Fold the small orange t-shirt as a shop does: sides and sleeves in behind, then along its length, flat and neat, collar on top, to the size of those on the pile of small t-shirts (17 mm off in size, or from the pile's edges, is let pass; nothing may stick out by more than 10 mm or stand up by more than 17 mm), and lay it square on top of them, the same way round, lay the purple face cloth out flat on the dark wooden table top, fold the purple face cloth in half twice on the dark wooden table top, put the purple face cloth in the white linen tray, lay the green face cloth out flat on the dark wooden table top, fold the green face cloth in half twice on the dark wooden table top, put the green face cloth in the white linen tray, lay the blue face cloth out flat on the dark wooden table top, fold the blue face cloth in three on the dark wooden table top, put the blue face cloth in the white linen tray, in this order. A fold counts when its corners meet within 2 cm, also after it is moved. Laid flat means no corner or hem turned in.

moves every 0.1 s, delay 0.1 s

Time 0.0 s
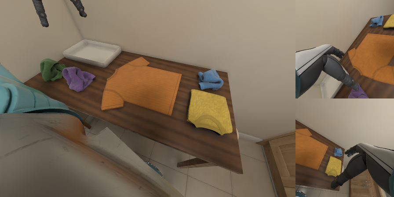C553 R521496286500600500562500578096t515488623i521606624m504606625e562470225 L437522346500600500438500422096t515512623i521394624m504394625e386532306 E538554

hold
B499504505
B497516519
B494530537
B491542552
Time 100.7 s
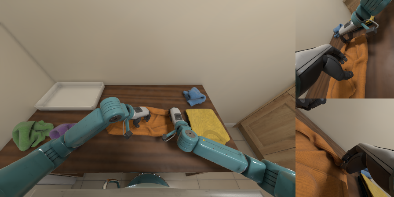C548 R536630330500587550501450587000t517544622i522557625m504553624e601596250 L493615311500600501423501436041t515481624i521425625m504425625e413596269 E500549

L474493506500490500500t500517500i500483500m500483500
L472493507500489500500t500518500i500483500m500483500
L472495507500489500500t500517498i500487500m500483500
L473496507499489500500t500511498
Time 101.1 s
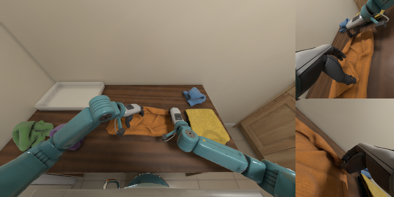C548 R536630330500587550501450587000t517544622i522557625m504553624e601596250 L481612314501600501434501425088t515504625i521401625m504402625e405594265 E500549

L473497507499489501500i500495499
L473498507500490501500
L473499507500489500500
L474500508500487500500
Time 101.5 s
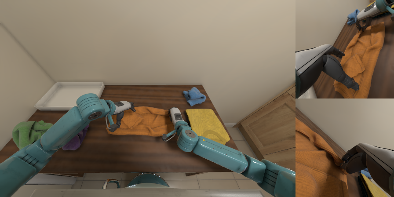C548 R536630330500587550501450587000t517544622i522557625m504553624e601596250 L470611317500600500446500416096t515512623i521395624m504394625e399593262 E500549

L475502508500485500500
L476503508500485500500
L475504508500484500500
L476506508500484501500
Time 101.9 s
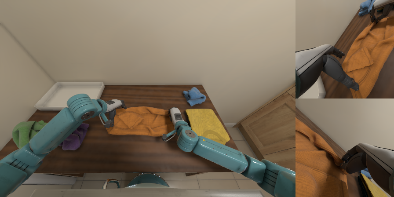C548 R536630330500587550501450587000t517544622i522557625m504553624e601596250 L459612321501600500465500406096t515512623i521395624m504394625e396592258 E500549

L476508508500484501500
L476509508500484500500
L477509508500484500500
L482508506500487500500
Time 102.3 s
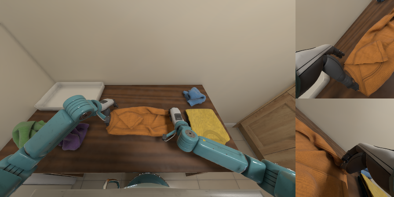C548 R536630330500587550501450587000t517544622i522557625m504553624e601596250 L449615324501600500487500401096t515512623i521395624m504394625e394593254 E500549

L488506504500491501500
L494503502
L498502501
L500501500500500500500
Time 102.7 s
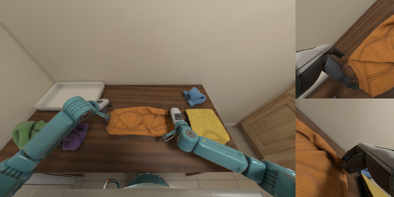C548 R536630330500587550501450587000t517544622i522557625m504553624e601596250 L445617326500600500498500400096t515512623i521395624m504394625e394593253 E500549

L500500500
hold
L502500498501500500500t500489502i500506501m500506500
L504500494502502499500t500484502i500511501m500511500
L508500488503504499500t500485501i500511500m500512500
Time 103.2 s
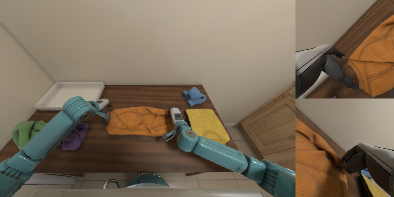C548 R536630330500587550501450587000t517544622i522557625m504553624e601596250 L445617325500600501498501400093t515507624i521400626m504397625e394594252 E500549

L510500484505506499500t500489500i500507499m500512500
L512500482506507498500t500491499i500508499m500512500
L513500483506507498500t500488500i500511500m500512500
L512500484506507498500t500488500i500512500m500512500
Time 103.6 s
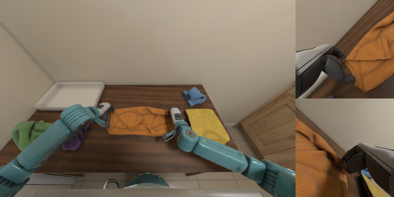C548 R536630330500587550501450587000t517544622i522557625m504553624e601596250 L450617319503600508490508401064t515491624i521412625m504413625e392594245 E500549

L512501486506507498500t500490500i500512500m500512500
L511501487505507499500t500498500i500502500m500501500
L511501488505507499500t501486498i500510499m500505499
L511501489506507498500t500498500i500504500m500504500
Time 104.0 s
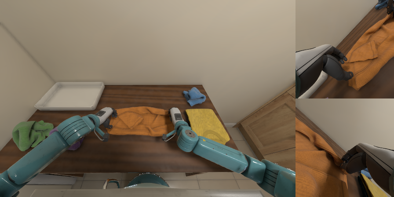C548 R536630330500587550501450587000t517544622i522557625m504553624e601596250 L455617313506599515480516403043t515481625i521423625m504423625e390594239 E500549

L510501490506507498500t500492498i500508499m500506499
L509501491506507498500t499504500i500499500m500501500
L509501492506507498500
L509502493506507498500t500505501
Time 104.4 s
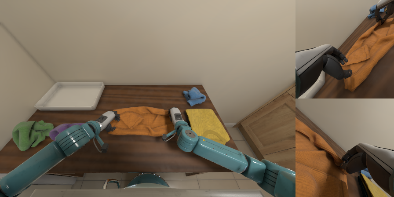C548 R536630330500587550501450587000t517544622i522557625m504553624e601596250 L459618310511597523471525408032t515475623i521429625m504428625e388592234 E500549

L509502494505507499500
L508502495505507499500
L508501496506507498500
L508502496506507498500
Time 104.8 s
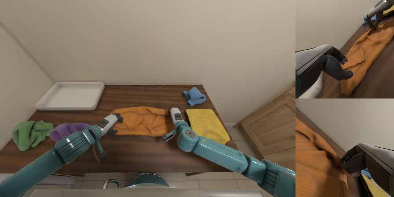C548 R536630330500587550501450587000t517544622i522557625m504553624e601596250 L463618307515594530463533413037t515479624i521427625m504427625e386591230 E500549

L507502497506507498500
L507502498506507498500
L506503499505507498500
L506504501505506497500
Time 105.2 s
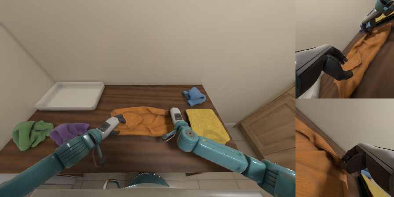C548 R536630330500587550501450587000t517544622i522557625m504553624e601596250 L466619306521591536455542421037t515479624i521427625m504427625e385590228 E500549

L506506502505505497500
L506509504505505497500
L505511506505505497500
L504512508505505496500
